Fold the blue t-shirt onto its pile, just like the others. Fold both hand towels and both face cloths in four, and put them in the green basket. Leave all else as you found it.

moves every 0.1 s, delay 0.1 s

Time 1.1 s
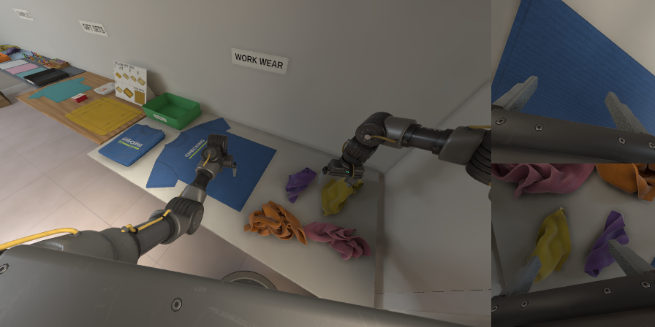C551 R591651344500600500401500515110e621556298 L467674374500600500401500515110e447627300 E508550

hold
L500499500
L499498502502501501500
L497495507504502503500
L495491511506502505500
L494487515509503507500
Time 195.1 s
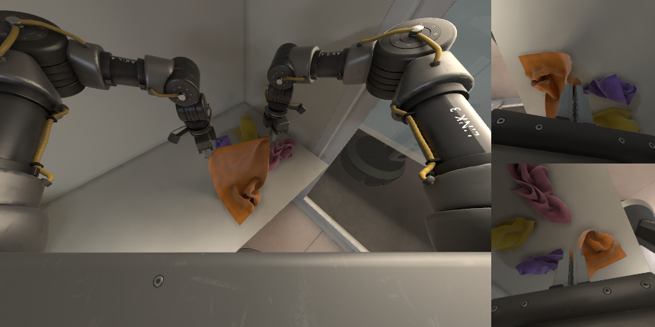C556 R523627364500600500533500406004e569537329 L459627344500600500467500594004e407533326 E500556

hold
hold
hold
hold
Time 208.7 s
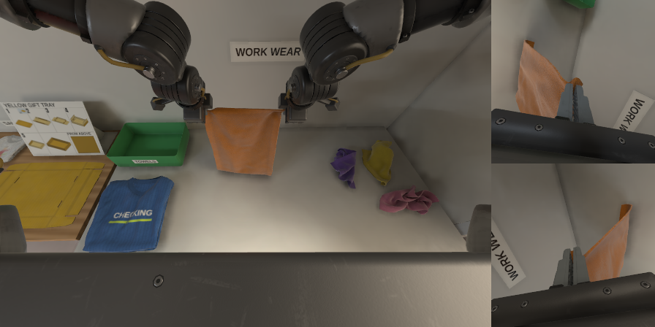C556 R530591359500581559499559419003e580502315 L462591359500581559501441581004e411503315 E500556

R500516482494500500500 L499516483494500500500e501504503
R501516483493500500500 L499516483494500500500e501505503
R501515484494500500500 L500515484494500500500
R500510490496500500500 L500510490
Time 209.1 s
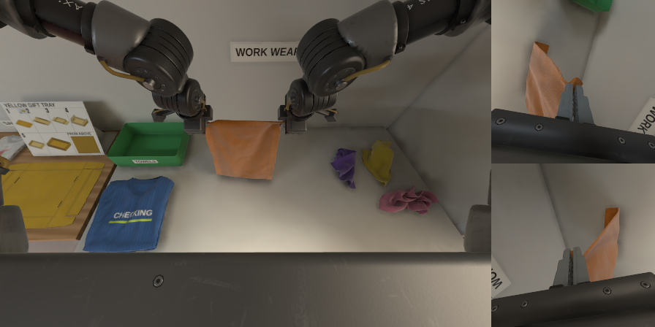C556 R530598352500586552500552414003e580505316 L462598352500585552500448585004e411506317 E500556

hold
hold
hold
hold
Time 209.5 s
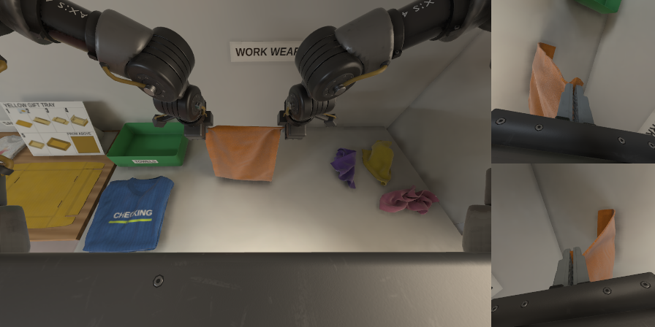C556 R530599350500587550500550413003e580505317 L462599350500586550500450586004e411506317 E500556

R501506493498500500500 L500506493497500500500
R501513486495500500500 L500513486495500500500
R501517483494500500500 L500517483494500500500
R500517484494500500500 L499517484494500501500
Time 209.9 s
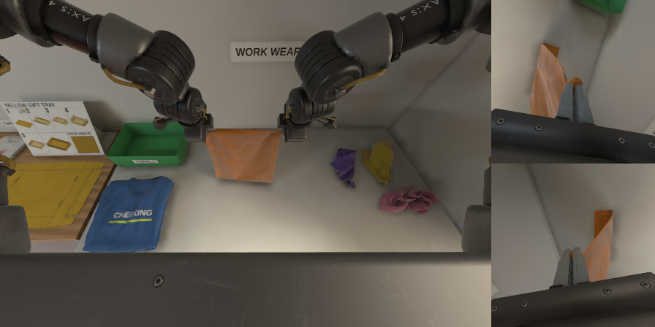C556 R530603347500589546500546411003e579507318 L462603347500589547500453589004e411508318 E500556

R500517484494500500500 L499517484494500501500
R500517483494500500500 L500517483494500500500
R501516483494500500500 L500517483494500500500
R501516483494500500500 L499516483494500500500
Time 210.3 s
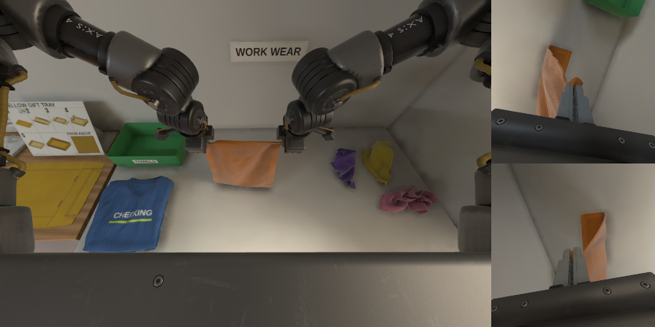C556 R530610340500592539500539408003e579512320 L462610340500592539500461592004e412513320 E500556

R500517483494500500500 L499517483494500500500
R500516484494500500500e497508504 L500517483494500500500
R501516484494500500500 L500516483494500500500
R501516483494500500500 L500516483493500500500e502509504
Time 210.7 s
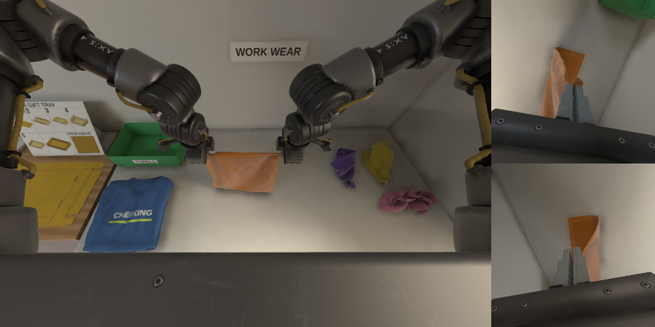C556 R530617333500595531500531405003e578516322 L462617333500595531500469595004e413518323 E500556

R500516482494500500500 L500516483494499500500e503509504
R500516483494500500500 L500516483494500500500e503511504
R500516483494500500500 L500516483494500500500
R500516483494500500500 L499515484494500500500
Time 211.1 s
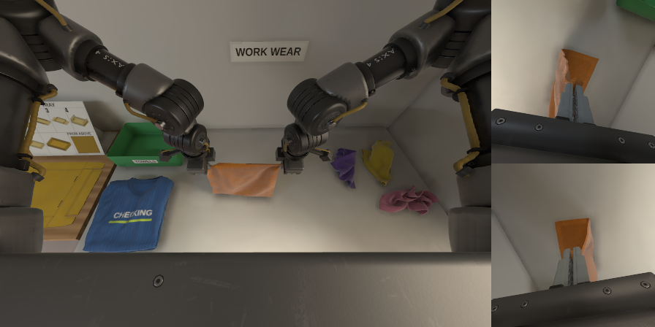C556 R530624326500597523500523403003e577521324 L462624326500597523500477597004e414522324 E500556

R500516483494500500500 L499516483494500500500
R501516483494500500500 L499516483494500500500
R501516483494500500500 L500516483494500500500
R501516483494500500500 L500516483495500500500
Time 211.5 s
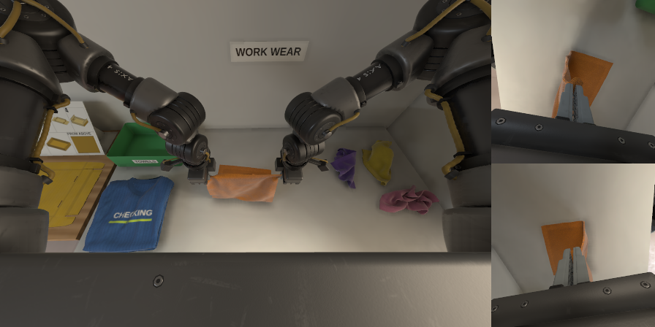C556 R530631319500599514500514401003e576528326 L462631319500599514500486599004e415528326 E500556

R501516483494500499500 L500516483495500501500
R500516483494500499500 L500516482494500501500
R500516483494500500500 L499516483494500500500
R500515484495500500500 L499515483494500500500
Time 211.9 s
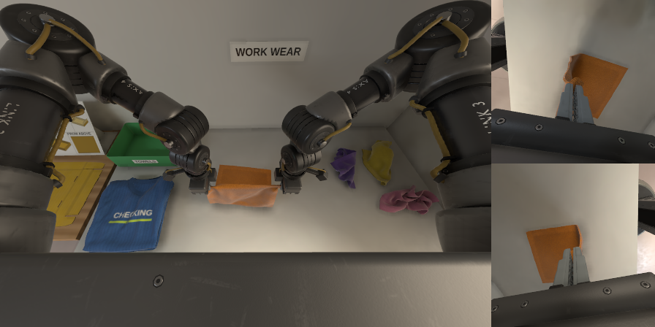C556 R530638312500600506500506400003e575535328 L462638312500600506500494600004e416535328 E500556

R500512486496500500500 L499512486495500500500
R500509489496500500500 L500509490497500500500
R501505494 L500505495498500500500
hold
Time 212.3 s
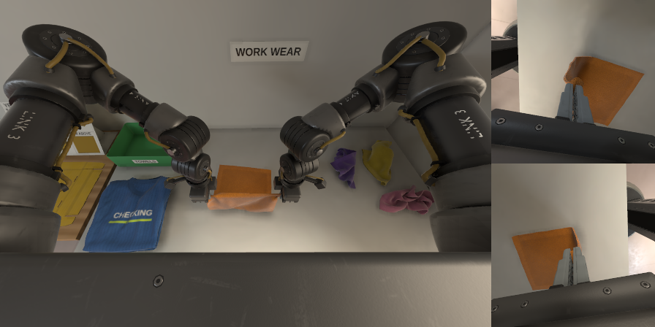C556 R530642306500600500500500400003e575539328 L462642307500600501500499600004e416540328 E500556

hold
hold
hold
hold
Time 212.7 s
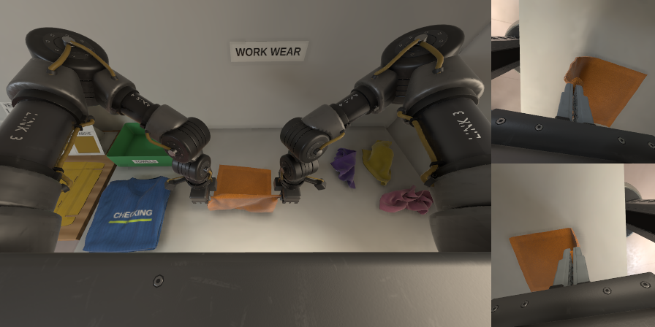C556 R530643306500600500500500400003e575539328 L462643306500600500500500600004e416540328 E500556

hold
hold
hold
R499500503 L498500504
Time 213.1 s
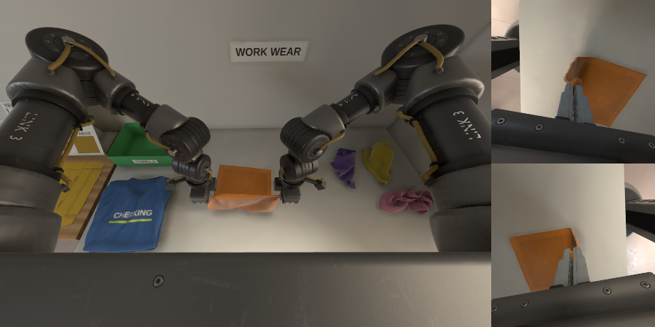C556 R530643306500600500500500400003e575539328 L462642306500600500500500600004e416540328 E500556

R497500507500501500500e499497500 L496500509500501500500
R495501512500502500500e498497500 L493501516500502500500
R494502515500503500500 L491503520500503500500
R494503516500503500500 L491504521500503500500e490499497
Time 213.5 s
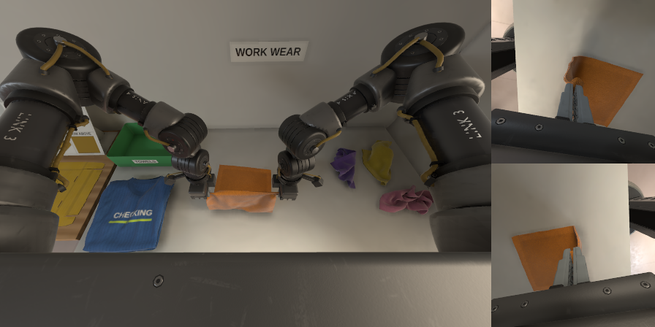C556 R528643311500600500497500400003e575539328 L460643312500600500503500600004e411540328 E500556

R494504516500503500500 L492504521500503500500
R495505516500503500500 L493504521500503501500
R496505516500503500500 L493505520500503501500
R497505516500503500500 L494506519500503500500
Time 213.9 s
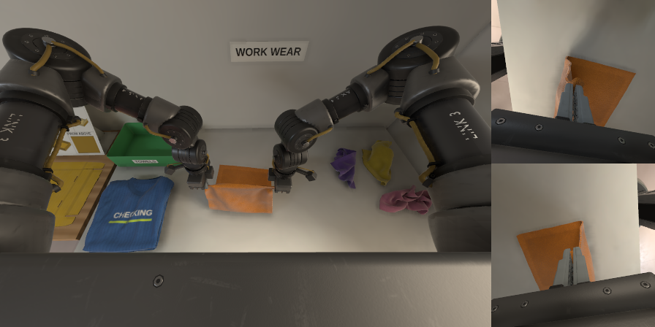C556 R525645317500600500493500400003e574540329 L457645321500600500507500600004e407540327 E500556

R498506516500503500500 L495507519500503500500
R499507516500503500500 L495507519500503500500
R500507517500503500500 L496507519500503501500
R501508516 L498508518
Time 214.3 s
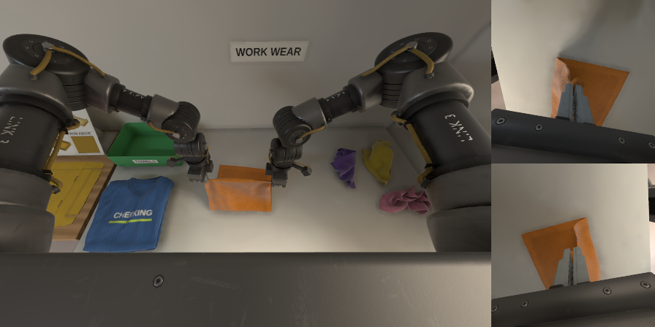C556 R524648324500600500489500401003e574543329 L456647329500600500511500599004e406542326 E500556

R502509516 L499509518
R503510516500501499500 L499510517501500500500
R503511517e498504501 L499511517
R502512517 L500513516
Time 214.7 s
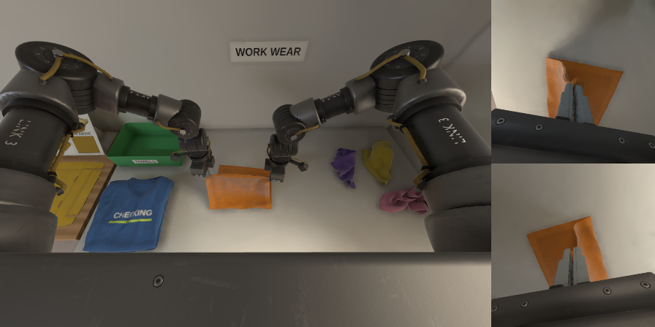C556 R525652331500600500488500401003e573546329 L456652336501600500512500599004e407545327 E500556

R503513516 L500514516
R504515516 L501515516
R504516517 L502516516e506519502
R504516517e502517500 L501517515e506521501
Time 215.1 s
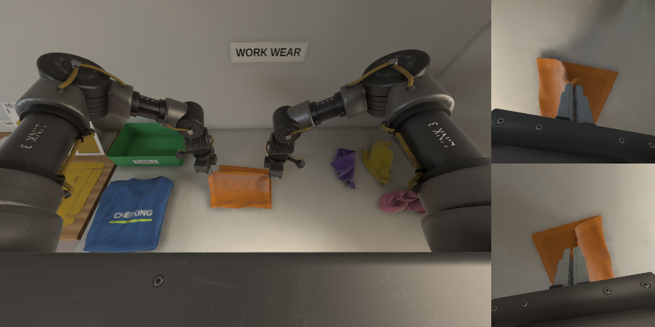C556 R525658338500600500488500401003e572550329 L457657343500600500512500599004e410551328 E500556

R504516516e503520499 L501517515
R504516516e501518499 L501516516
R505517515 L501517515
R504516516 L501517515
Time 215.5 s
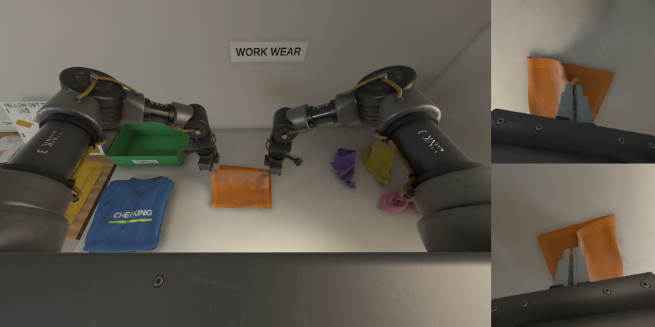C556 R526664344500600500488500401003e572557329 L458664349501600500512500599004e414557328 E500556

R504516516 L501517514
R504516515 L500516515
R504516515 L500516515
R503516515 L501516515
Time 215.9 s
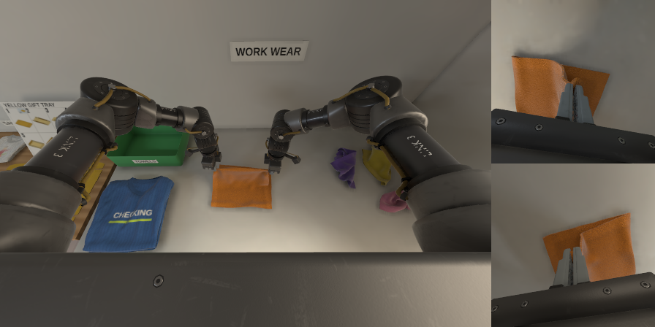C556 R527671350500600500488500401003e570562329 L459671356501600500512500599004e419563328 E500556

R503516515 L501516514
R504516514 L500517514
R504516514 L500517514
R503516514 L500517514
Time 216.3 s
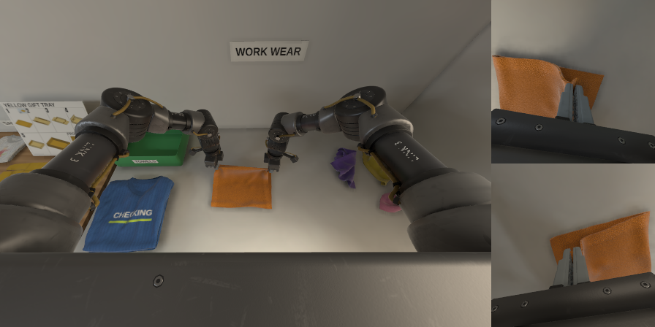C556 R528678356500600500488500401003e566568328 L459678361501600500512500599004e425569328 E500556

R503516515e491519495 L500517514
R504517514 L500517514e519521495
R504517513 L501517513e519524493
R503514511 L500514510500500501500e518521493
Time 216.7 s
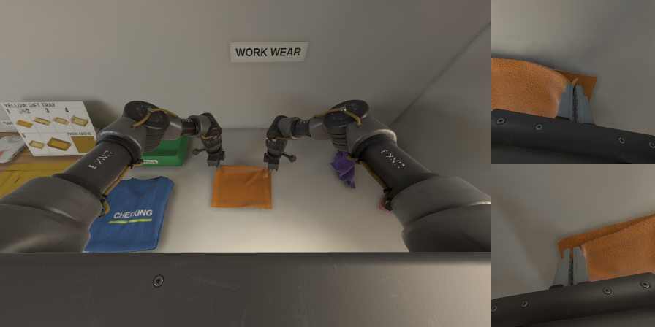C556 R529685362500600500488500401003e560576326 L460685367501600500512500599004e432577326 E500556

R503510508 L499510507e515516495
R502504504 L499505504
hold
R502500501
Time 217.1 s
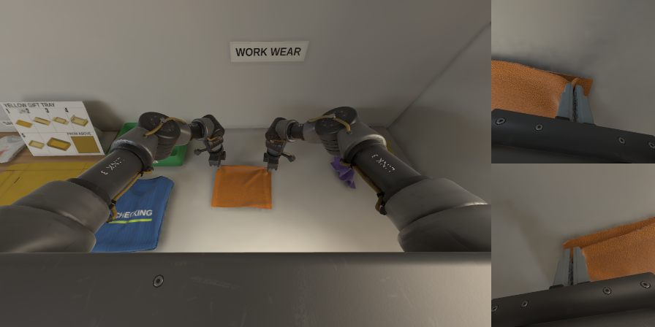C556 R529687364500600500488500401003e558578326 L460687369500600500512500599004e436582324 E500556

hold
hold
R501504501 L498505502
R501508502 L499509503
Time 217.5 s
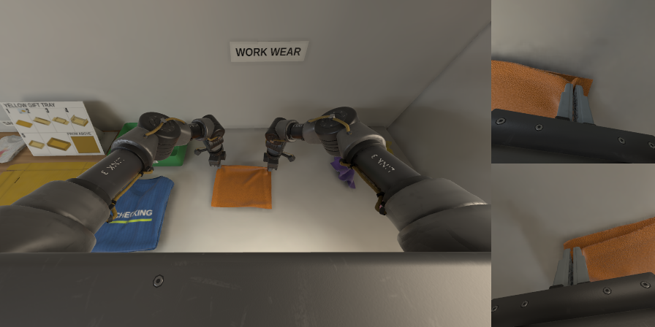C556 R529688365500600500488500401003e557579325 L460688369500600500512500599004e437582324 E500556

R502511503 L499511503
R502511504e493515493 L499511503
R501511503e492516492 L499512503
R502510502 L499511503
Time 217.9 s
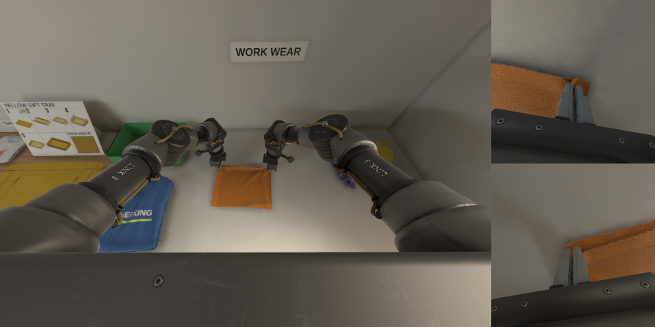C556 R529693366500600500488500401003e554585323 L460693371500600500512500599004e444588321 E500556

R502506502 L500506503
R502503501
hold
hold
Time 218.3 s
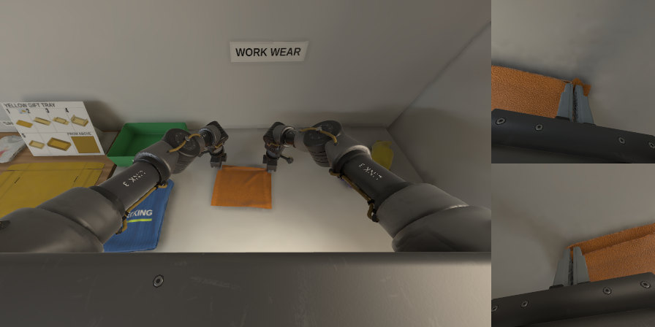C556 R529694366500600500488500401003e552587322 L461694372500600500512500599004e448591319 E500556

R501501500500500500508 L499501500500500500508
R502500500 L499500500
hold
hold
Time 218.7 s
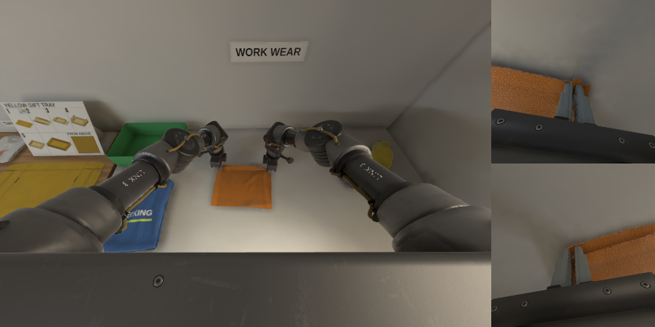C556 R529694366500600500488500401011e552586322 L460694372500600500512500599012e447591319 E500556

R500500500500500500512 L500500500500500500512
R500499499 L499499500
R501497499500500500503 L499497500
R503496500 L497496500
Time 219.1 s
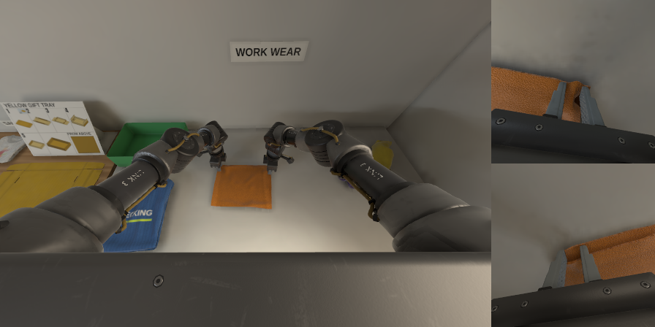C556 R529694366500600500488500401026e553586323 L460694372500600500512500599024e446590320 E500556

R505495500 L495495500500500500504
R506494499 L493494500
R506492499500500500503 L493493500
R507490499 L493490501
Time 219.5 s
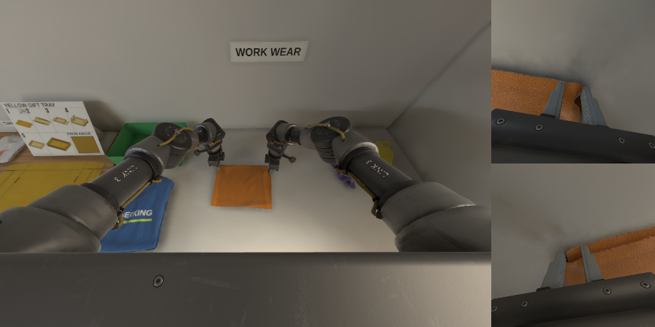C556 R532691366500600500488500401029e557583324 L457691372500600500512500599028e441587322 E500556

R506487499 L495487501500500500503
R506485499 L496484500
R504482499 L495481500
R504480499 L496479500
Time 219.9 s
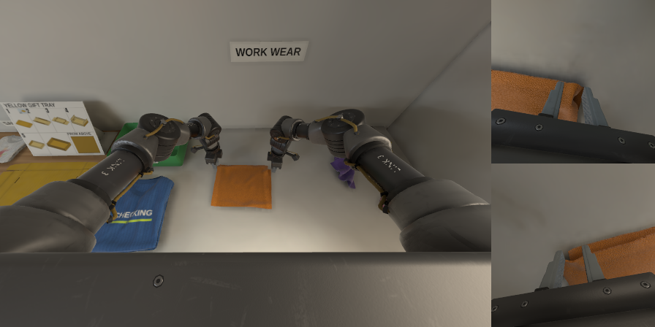C556 R534685365500600500488500401029e563578326 L455685372500600500512500599031e434581325 E500556

R503478500500500500503 L496479500
R503485499 L498486500
R501494500
R500500500500500500500
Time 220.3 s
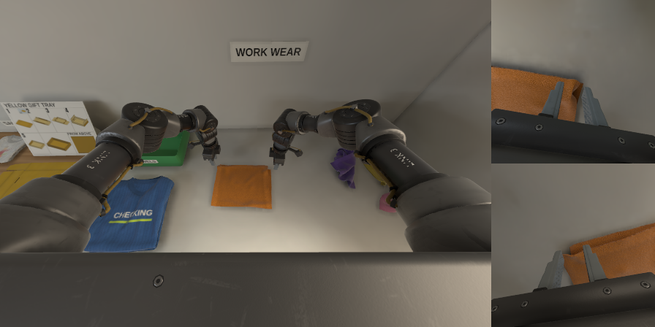C556 R535679365500600500488500401032e567574327 L454679372500600500512500599031e430576327 E500556

R500501500
hold
hold
hold
hold
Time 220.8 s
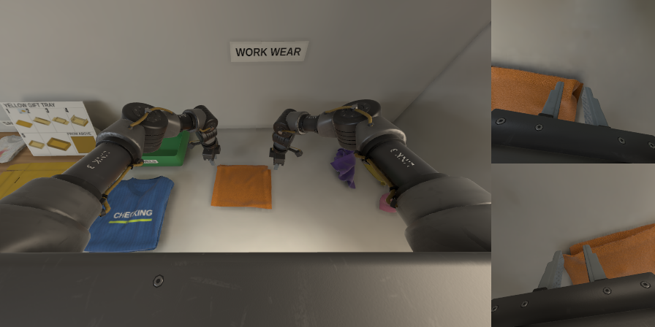C556 R535679365500600500488500401032e567574327 L454679372500600500512500599031e430576327 E500556

hold
R500499499
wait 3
L500499500
R500499500e501500501 Le497499501
